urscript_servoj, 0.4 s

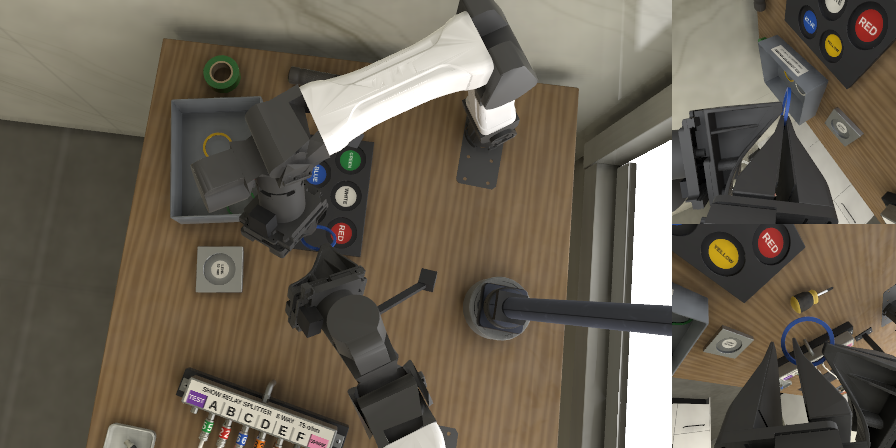R joints 35 16 80 73 65 -30, 320 -57 153, -9 44 -89, -91 33 26, 18. L joints 54 -18 133 4 99 66, 282 -24 164, 63 -60 -49, 2 65 -76, 2. Camera 254 63 947, 3 -16 -99, -98 -19 0
servoj([0.6069, 0.2795, 1.3905, 1.2742, 1.1409, -0.5183]) # right
rq_move(193) # right
servoj([0.9362, -0.3094, 2.3294, 0.0748, 1.7248, 1.1478]) # left
rq_move(247) # left

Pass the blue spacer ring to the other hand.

servoj([0.5075, 0.2067, 1.4283, 1.2932, 1.1258, -0.5834]) # right
servoj([0.9324, -0.2955, 2.3293, 0.0614, 1.7113, 1.1499]) # left
rq_move(255) # left
